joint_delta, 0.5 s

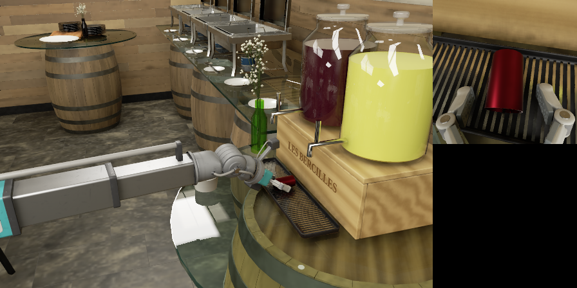R joints -8 184 162 8 -35 170, 1025 145 22, 80 19 -57, 23 -97 0, 60. Torso joints 546. Camera 622 -752 574, 22 89 -40, 97 -25 -3

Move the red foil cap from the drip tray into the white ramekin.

R500500500500500500474
